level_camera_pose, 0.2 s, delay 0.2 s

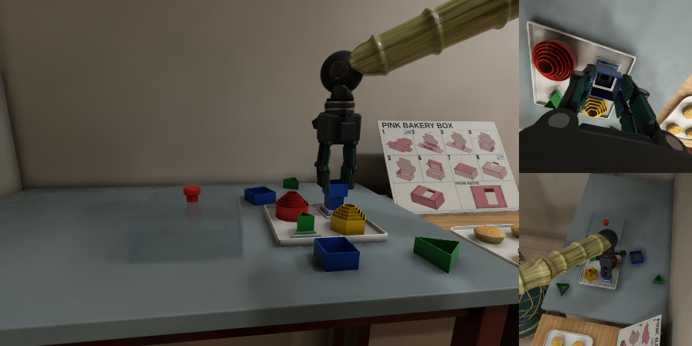R 174 145 604, 1 100 0, 99 -1 13, 43. Camera 233, 0 21 98, 100 -1 0
R544536401501600500599499513043

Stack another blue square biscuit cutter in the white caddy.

R544544401501600500599499513040
